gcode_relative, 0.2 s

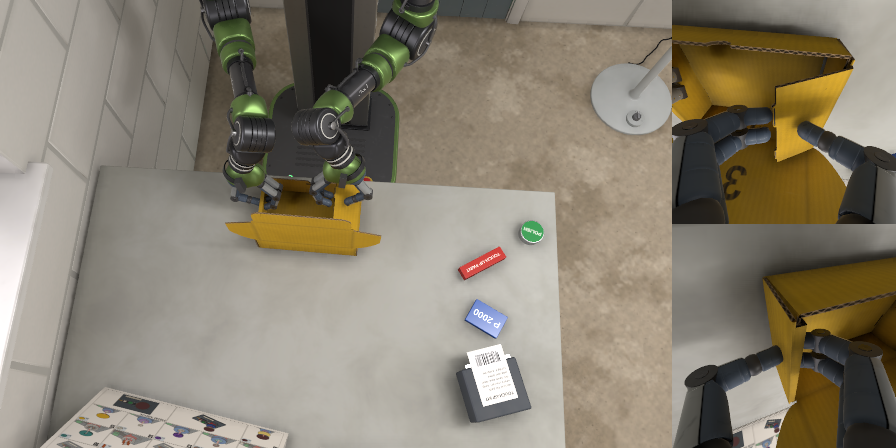R 490 -111 38, 33 32 -89, -5 95 32, 3, tips 0 -9 124, 12 11 129, -12 12 130. L 492 64 98, 34 -10 -93, 6 99 -9, 25, tips 0 22 127, 12 -19 129, -12 -20 130. Base. Camera 969 108 1435, -30 -3 -95, -8 100 -1

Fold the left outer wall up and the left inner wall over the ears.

T1 G91 G1 X0.0 Y0.0 Z0.0 A0.0 B0.0 C0.0 S0.0
T2 G91 G1 X-0.1 Y-6.7 Z-7.7 A0.0 B0.0 C0.0 S42.1
T2 M100 (thumb) 0.0 4.9 0.6
T2 M100 (index) 0.0 2.0 0.7
T2 M100 (middle) 0.0 0.6 0.3
